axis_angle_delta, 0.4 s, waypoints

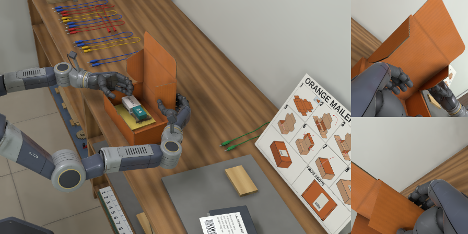R 678 -67 952, -11 99 0, 99 11 0, 42, tips 15 18 125, 21 75 125, 4 75 125, -13 76 122, -27 76 109. L 559 60 928, 21 -98 -6, -98 -21 -4, 52, tips 15 -13 124, 21 -80 125, 4 -80 125, -12 -81 121, -25 -84 109. Base. Camera 165 -1164 1925, 34 68 -65, 91 -41 4

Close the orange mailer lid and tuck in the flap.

right position: 0.6 1.6 -0.3; rotation: 0.09 0.13 -0.99 0.5; gripper: 3.6; thumb: 0.0 -0.1 0.0; index: 0.0 -0.8 0.0; middle: 0.0 -0.8 0.0; ring: 0.0 -0.8 0.0; little: 0.0 -0.9 0.0
left position: -0.1 -0.3 -1.4; rotation: -0.94 0.32 -0.11 6.0; thumb: 0.0 0.0 0.0; middle: 0.0 -0.1 0.0; little: -0.3 0.1 -0.1
